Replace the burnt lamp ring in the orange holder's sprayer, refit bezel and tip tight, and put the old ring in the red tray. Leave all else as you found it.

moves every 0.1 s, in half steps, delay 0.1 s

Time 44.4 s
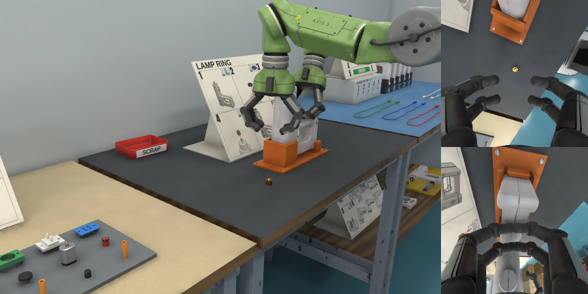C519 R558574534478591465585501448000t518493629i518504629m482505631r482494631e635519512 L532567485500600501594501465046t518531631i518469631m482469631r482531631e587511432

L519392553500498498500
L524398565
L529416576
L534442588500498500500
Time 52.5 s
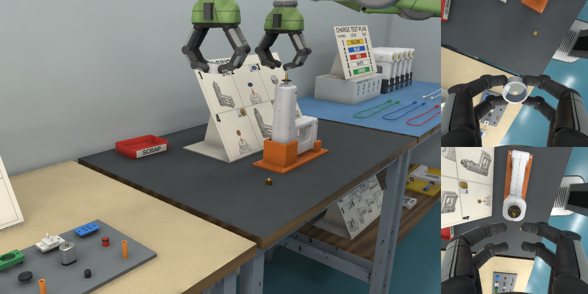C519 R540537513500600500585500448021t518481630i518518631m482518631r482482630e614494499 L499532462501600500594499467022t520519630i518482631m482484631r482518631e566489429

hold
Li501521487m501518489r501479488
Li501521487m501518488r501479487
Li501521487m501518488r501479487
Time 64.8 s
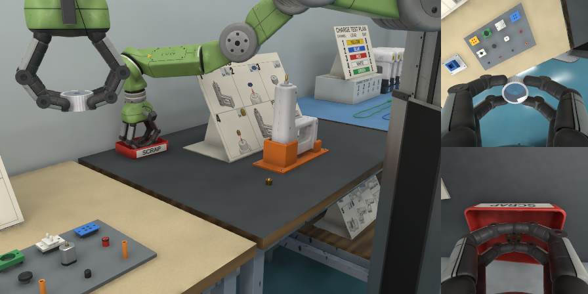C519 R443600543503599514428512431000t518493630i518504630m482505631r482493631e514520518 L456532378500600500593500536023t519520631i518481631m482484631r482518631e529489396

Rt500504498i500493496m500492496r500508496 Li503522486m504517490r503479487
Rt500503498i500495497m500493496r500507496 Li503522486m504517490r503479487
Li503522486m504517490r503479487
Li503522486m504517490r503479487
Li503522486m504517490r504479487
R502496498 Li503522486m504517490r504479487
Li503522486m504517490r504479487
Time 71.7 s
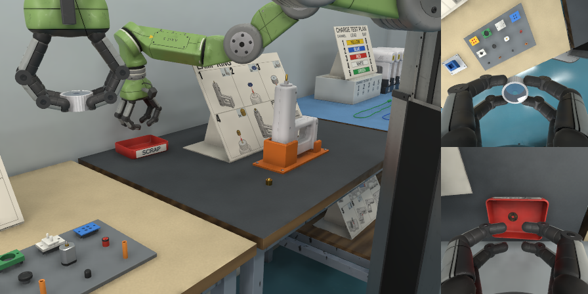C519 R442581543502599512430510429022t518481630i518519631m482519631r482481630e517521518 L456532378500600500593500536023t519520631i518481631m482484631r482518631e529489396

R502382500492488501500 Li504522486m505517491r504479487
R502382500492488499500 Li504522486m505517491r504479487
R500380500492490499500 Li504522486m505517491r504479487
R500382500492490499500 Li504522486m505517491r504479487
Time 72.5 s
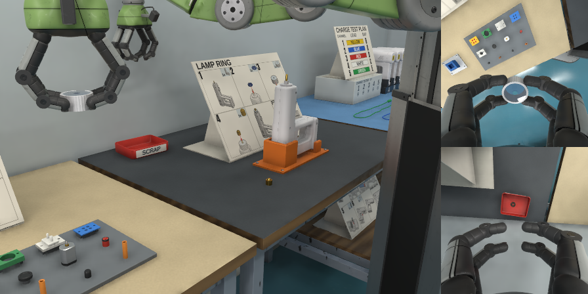C519 R442533543500600502442502419022t518481630i518519631m482519631r482481630e512499522 L456532378500600500593500536023t519520631i518481631m482484631r482518631e529489396

R504468500 Li504522486m505517491r505479487
Re504458498 Li504522486m505517491r505479487
Li504522486m505517491r505479487
Re504468500 Li504522486m505517491r505479487
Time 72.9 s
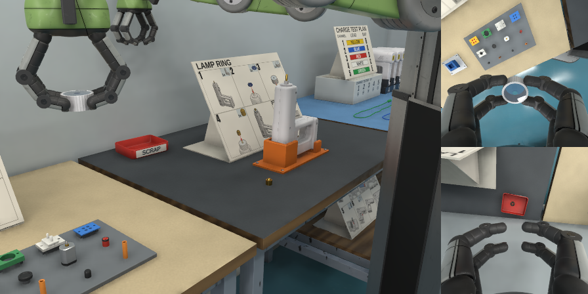C519 R442525543499600500444500417022t518481630i518519631m482519631r482481630e512491522 L456532378500600500593500536023t519520631i518481631m482484631r482518631e529489396

Li504522486m505517491r505479487
Li504522486m505517491r505479487
Li505522486m505517491r505479487
Li505522486m505517491r505479487 B495497498
Li505522486m505517491r505479487 B485492495
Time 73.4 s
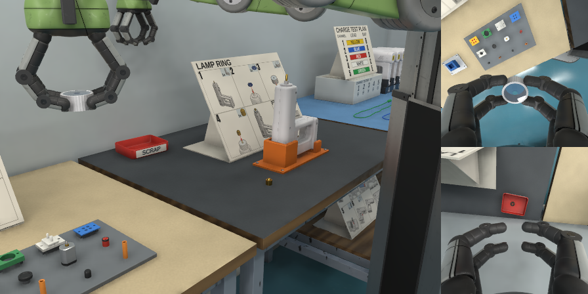C519 R442526543500600500444500417022t518481630i518519631m482519631r482481630e512491522 L456532378500600500593500536023t519520631i518481631m482484631r482518631e529489396

Li505522486m505517491r505479487 B474487491
Li505522486m505517491r505479487 B465482488
Li505522486m505517491r505479487 B457478485
R510496507498500500500 Li505522486m505517491r505479487 B449475482
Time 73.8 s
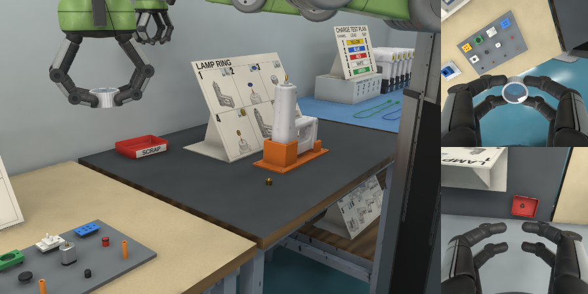C519 R456526554500600501441501419022t518481630i518519631m482519631r482481630e523491531 L465532389500600500594500533023t519520631i518481631m482484631r482518631e537489404

Li505522486m505517491r505479487 B444473480
Li505522486m505517491r505479487 B442471480
Li505522486m505517491r505479487 B441470480
R500498496 Li505522486m505517491r505479487 B443471480
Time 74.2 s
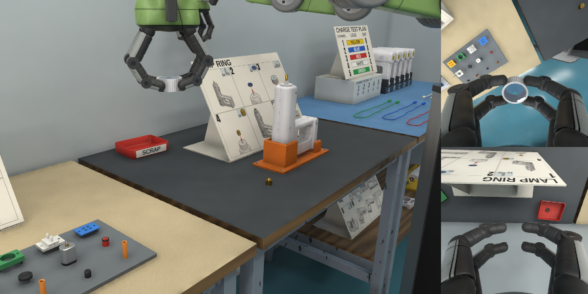C519 R485525578500600500437500423022t518481630i518519631m482519631r482481630e548491549 L484532413500600500596500527023t519520631i518481631m482484631r482518631e555489422

Li505522486m505517491r505479487 B446473481
Li505522486m505517491r505479487 B451476483
Li505522485m505517490r505479487 B457479485
Li505522485m505517490r505479487 B466483488
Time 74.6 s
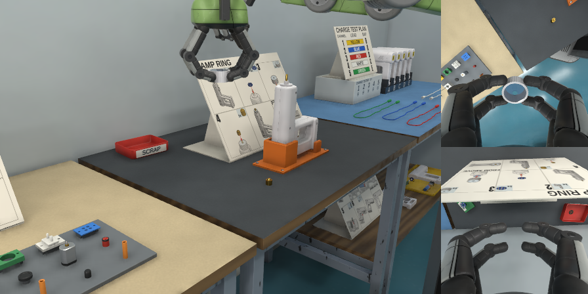C519 R512525599500600500433500426022t518481630i518519631m482519631r482481630e574491567 L502532434500600500598500522023t519520631i518481631m482484631r482518631e574489439

Li505522486m505517491r505479487 B476488491
Li505522486m505517491r505479487 B487493495
Li505522486m505517491r505479487
Li505522485m505517490r505479487
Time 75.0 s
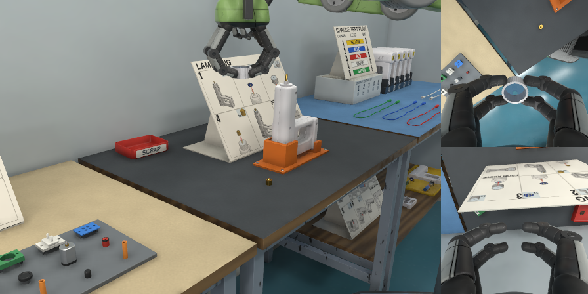C519 R524525606500600500431499428022t518481630i518519631m482519631r482481630e587491574 L510531442500600500598500520023t519520631i518481631m482484631r482518631e583489446

Li505522485m505517490r505479487
Li505522486m505517491r505479487
Li505522486m505517491r505479487
Li505522486m505517491r505479487
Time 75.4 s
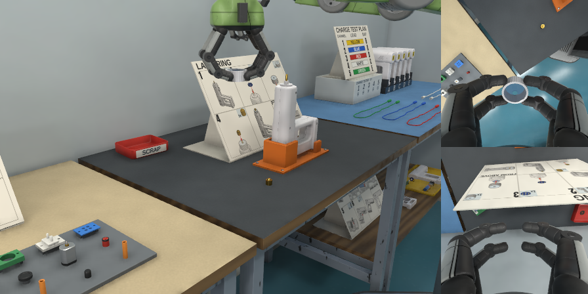C519 R522526605500600500431500428022t518481630i518519631m482519631r482481630e587491574 L508533441500600500598500520023t519520631i518481631m482484631r482518631e584489446

Li505522485m505517490r505479487
Li505522485m505517490r505479487
Li505522485m505517490r505479487
Li505522486m505517491r505479487
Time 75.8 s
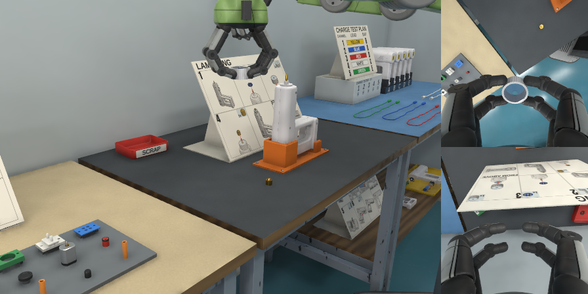C519 R523525606500600500431500428022t518481630i518519631m482519631r482481630e588491574 L509532441500600500598500520023t519520631i518481631m482484631r482518631e584489446

R508500507 Li505522486m505517491r505479487
R520504529500498500500e505498512 Li505522485m505517490r505479487
R531508554500494500500 Li505522485m505517490r505479487
R543514577500492500500 Li505522485m505517490r505479487
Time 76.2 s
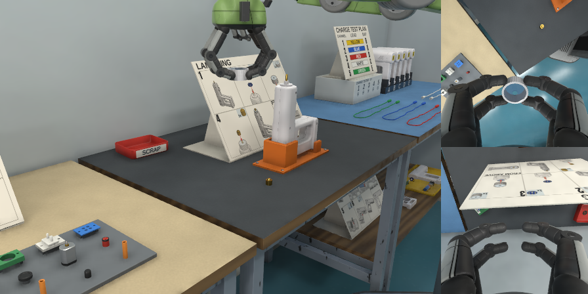C519 R525526610500600500432500427022t518481630i518519631m482519631r482481630e589491575 L509532441500600500598500520023t519520631i518481631m482484631r482518631e584489446

R548520589500492500500 Li505522486m505517491r505479487
R550526595500492500500 Li505522486m505517491r505479487
R550534593502490500500 Li505522485m505517490r505479487
R549546585502490500500 Li505522485m505517490r505479487
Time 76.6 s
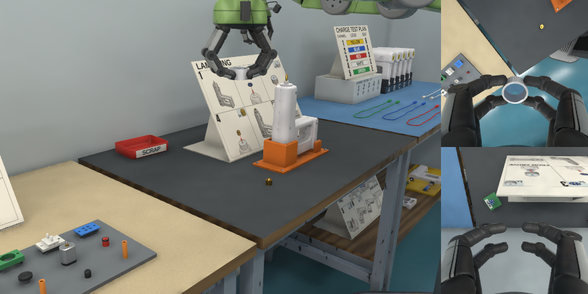C519 R534532629500600499437500423022t518481630i518519631m482519631r482481630e592492584 L509532441500600500598500520023t519520631i518481631m482484631r482518631e584489446

R547560573502490502500 Li505522485m505517490r505479487
R544578559502488502500 Li505522485m505517490r505479487
R539590546502488500500 Li505522486m505517491r505479487
R530600528502490500500 Li505522486m505517491r505479487
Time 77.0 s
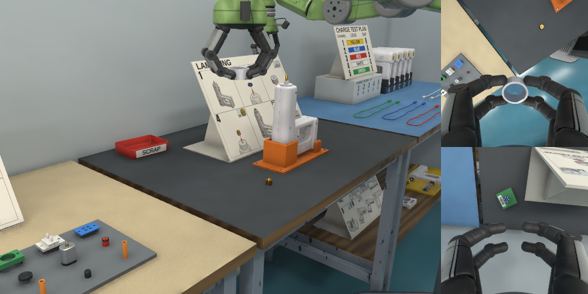C519 R544546645500600499444500417022t518481630i518519631m482519631r482481630e596499591 L509532441500600500598500520023t519520631i518481631m482484631r482518631e584489446

R525606512502490502500 Li505522486m505517491r505479487
R520610501502490502500 Li505522485m505517490r505479487
R516606495502490502500 Li505522485m505517490r505479487
R514598493502492502500 Li505522486m506517491r505479487
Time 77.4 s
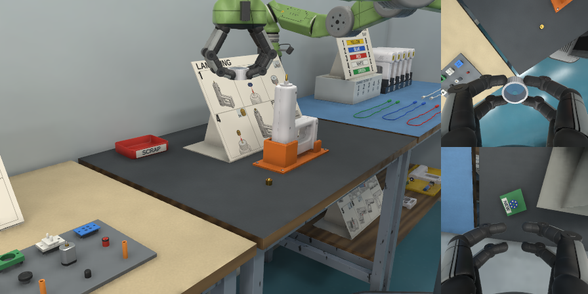C519 R548570648501600499450500413022t518481630i518519631m482519631r482481630e600509592 L509532441500600500598500520023t519520631i518481631m482484631r482518631e584489446

R512582493502494502500 Li505522486m506517491r505479487
R510558495502496500500 Li505522486m506517491r505479487
R506532496 Li505522486m506517491r505479487
R504512496502498502500 Li505522486m506517491r505479487
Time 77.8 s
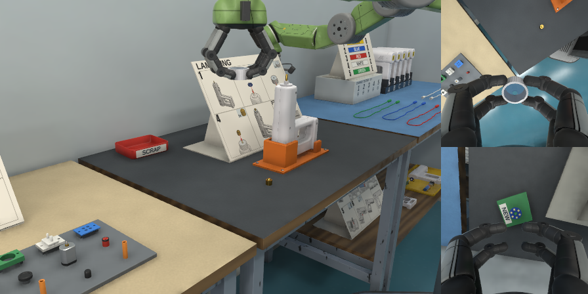C519 R550585648501600500454500411022t518481630i518519631m482519631r482481630e602514591 L509532441500600500598500520023t519520631i518481631m482484631r482518631e584489446

Re496472502 Li505522486m506517491r505479487
Re494468504 Li505522486m506517491r505479487
R502496498500500500500 Li505522486m506517491r505479487
Li505522486m506517491r505479487
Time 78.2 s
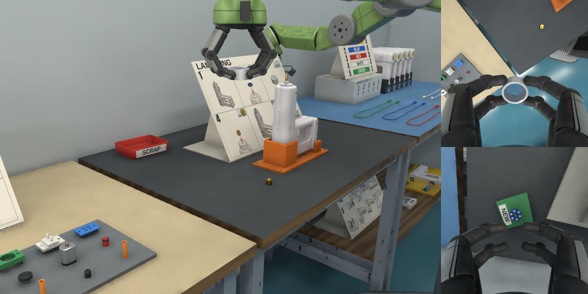C519 R551586647500600500454500411022t518481630i518519631m482519631r482481630e602515590 L509532441500600500598500520023t519520631i518481631m482484631r482518631e584489446

R500498498 Li505522486m506517491r505479487
R506506494 Li505522486m506517491r505479487
R517518487 Li505522486m506517491r505479487
R525526482 Li505522486m506517491r505479487
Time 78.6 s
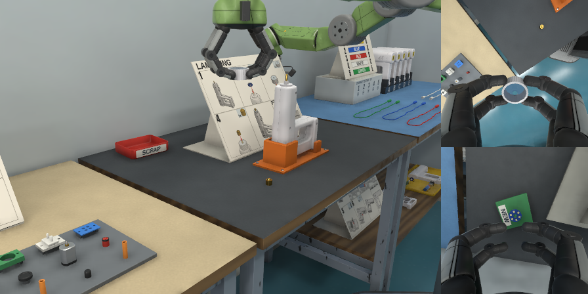C519 R551587647500600500454500411022t518481630i518519631m482519631r482481630e602515590 L509532441500600500598500520023t519520631i518481631m482484631r482518631e584489446

R523526485 Li505522486m506517491r505479487
R517522489 Li505522486m506517491r505479487
R512520493 Li505522486m506517491r505479487
R506520496 Li505522486m506517491r505479487
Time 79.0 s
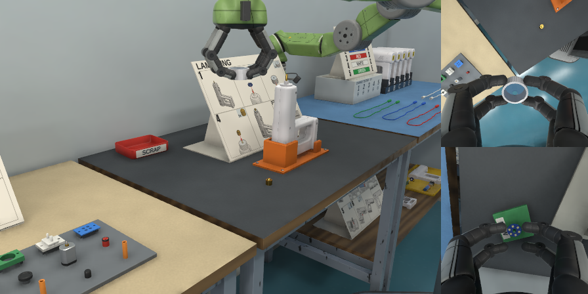C519 R555593644500600500454500411022t518481630i518519631m482519631r482481630e606519587 L509532441500600500598500520023t519520631i518481631m482484631r482518631e584489446

R502520498 Li505522486m506517491r505479487
R500514500 Li505522486m506517491r505479487
R502506498 Li505522485m506517490r505479487
Li505522485m506517490r505479487
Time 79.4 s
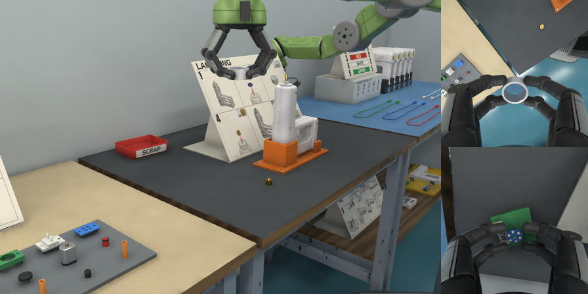C519 R555597644500600500454500411022t518481630i518519631m482519631r482481630e606520587 L509532441500600500598500520023t519520631i518481631m482484631r482518631e584489446

Li505522486m506517491r505479487
Li505522486m506517491r505479487
Rt500506500i500495500m500495500r500505500 Li505522486m506517491r505479487
Li505522485m506517490r505479487
Ri500495500m500495500 Li505522485m506517490r505479487
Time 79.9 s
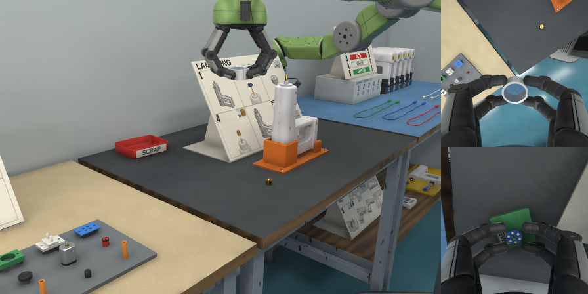C519 R555597644500600500454500411020t518482630i518518631m482518631r482482630e606520587 L509532441500600500598500520023t519520631i518481631m482484631r482518631e584489446

Rt500503500i500495500m500495500r500505500 Li505522486m506517491r505479487
Rt500502500i500495500m500495500r500505500 Li505522486m506517491r505479487
Rt500502500i500495500m500495500r500505500 Li505522486m506517491r505479487
Rt500503500i500495500m500495500r500505500 Li505522485m506517490r505479487
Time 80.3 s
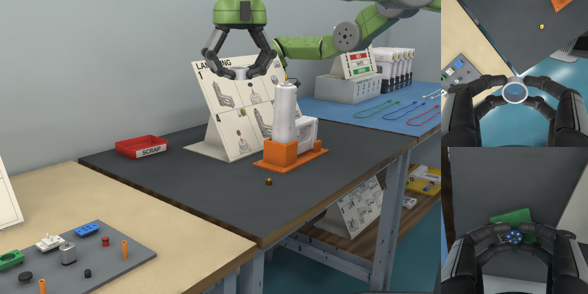C519 R555597644500600500454500411008t518488630i518512631m482512631r482488631e606520587 L509532441500600500598500520023t519520631i518481631m482484631r482518631e584489446

Rt500504500i500495500m500495500r500505500 Li505522485m506517490r505479487
Rt500504500i500495500m500495500r500505500 Li505522486m506517491r505479487
Rt500504500i500499500r500501500 Li505522486m506517491r505479487
Rt500500499i500497498m500497498r500502498 Li505522486m506517491r505479487
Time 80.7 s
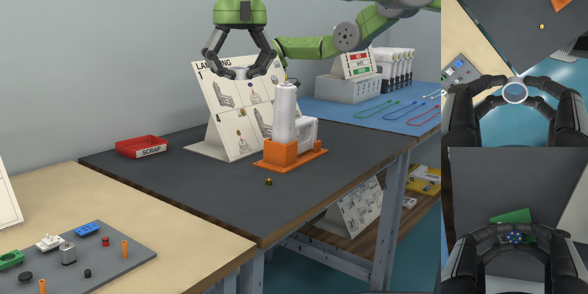C519 R555597644500600500454500411000t518491631i518507631m482507631r482493631e606520587 L509532441500600500598500520023t519520631i518481631m482484631r482518631e584489446

Rt500502498i500495496m500495496r500505496 Li505522485m506517490r505479487
Rt500503496i500491494m500492494r500509494 Li505522486m506517490r505479487
Ri500493496r500508495 Li505522486m506517491r505479487
Rt500504498i500493497m500492496r500508496 Li505522486m506517491r505479487
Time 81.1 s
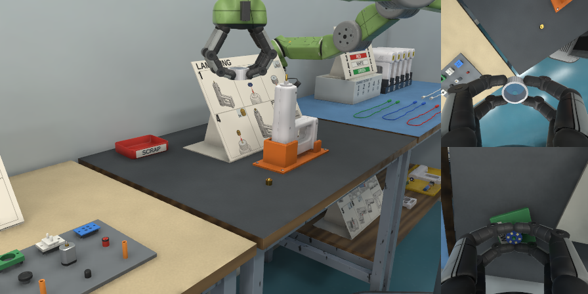C519 R555597644500600500454500411000t518492630i518505629m482506630r482493630e606520587 L509532441500600500598500520023t519520631i518481631m482484631r482518631e584489446

Ri500494497r500508496 Li505522486m506517491r505479487
R502494498 Li505522486m506518490r505479487
R502488498t500504498 Li505522486m506518490r505479487
R502482498i500493496 Li505522486m506517490r505479487
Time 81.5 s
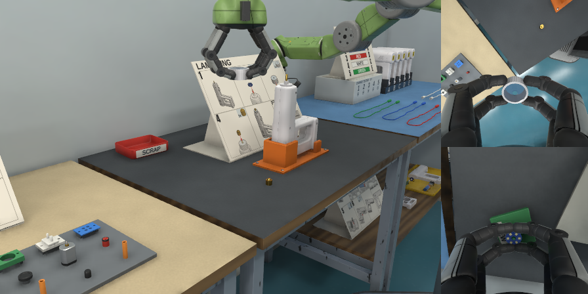C519 R555597644500600500454500411000t518493630i518504629m482505630r482494630e606520587 L509532441500600500598500520023t519520631i518481631m482484631r482518631e584489446

R502480500m500492495 Li505522486m506517491r505479487
R502478500 Li505522486m506517491r505479487
R502474498 Li505522486m506518490r505479487
R502466498 Li505522486m506518490r505479487
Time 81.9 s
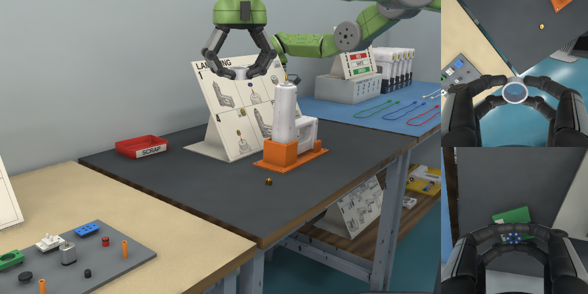C519 R555593644500600500454500411000t518493630i518504629m482505630r482494630e606520587 L509532441500600500598500520023t519520631i518481631m482484631r482518631e584489446

R502448500r500509496 Li505522486m506518490r505479487
R502438498 Li505522486m506517490r505479487
R504444498 Li505522486m506517490r505479487
R502460498 Li505522486m506518490r505479487
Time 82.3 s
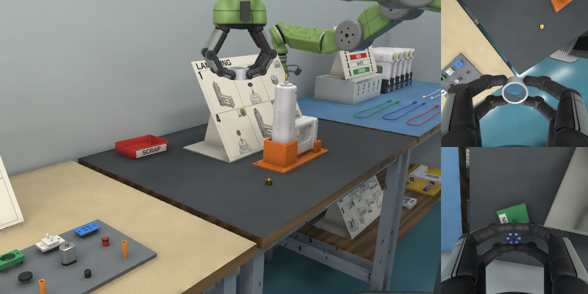C519 R555584644500600500454500411000t518493630i518504629m482505630r482494630e607519586 L509532441500600500598500520023t519520631i518481631m482484631r482518631e584489446

R502480498 Li505522486m506518491r505479487
Li505522486m506518490r505479487
Li505522486m506518490r505479487
Li505522486m506518490r505479487
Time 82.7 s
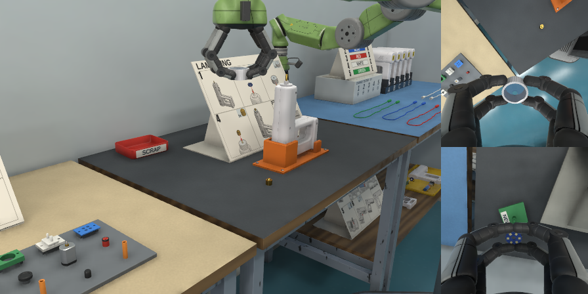C519 R555578644500600500454500411000t518493630i518504629m482505630r482494630e607518586 L509532441500600500598500520023t519520631i518481631m482484631r482518631e584489446

Li505522486m506518490r505479487 B497502496
Li505522486m506518490r505479487 B487507484
Li505522486m506518490r505479487 B473516468
Li505522486m506518490r505479487 B463522456
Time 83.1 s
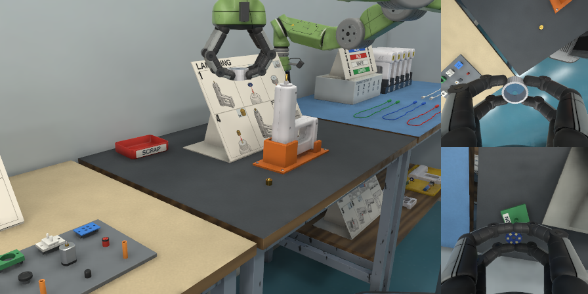C519 R559579645501600500452500412000t518493630i518504629m482505630r482494630e611518586 L509533443501600500598499518023t519520631i518481631m482484631r482518631e585489447

Li505522486m506518490r505479487 B459525452
Li505522486m506518490r505479487 B462522457
Li505522486m506518490r505479487 B473516469
Li505522486m506518490r505479487 B488507486
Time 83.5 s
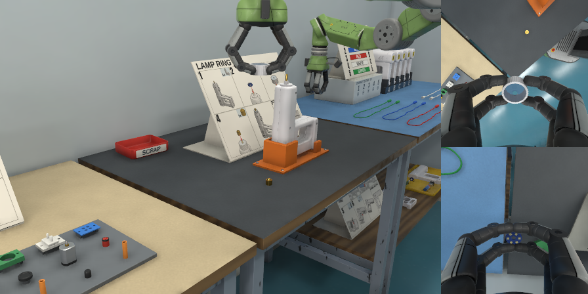C519 R598578646499600500441500419000t518493630i518504629m482505630r482494630e639518581 L522531452499600500600501505023t519520631i518481631m482484631r482518631e595489446

Li505522486m506518490r505479487
Li505522486m506518490r505479487
Li505522486m506518490r505479487
Li505522486m506518490r505479487
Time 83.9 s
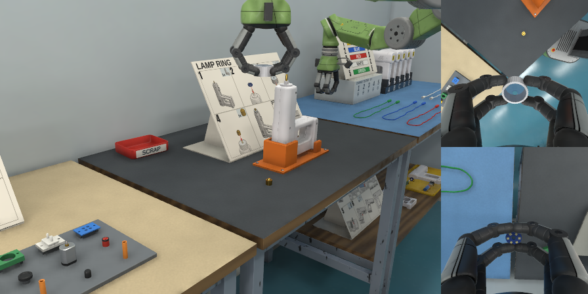C519 R602579646500600500439500420000t518493630i518504629m482505630r482494630e643517580 L521533454501600500600499502023t519520631i518481631m482484631r482518631e596489446

Li505522486m506518490r505479487
Li505522486m506518490r506479487
Li505522486m506518490r506479487
Li505522486m506518490r506479487
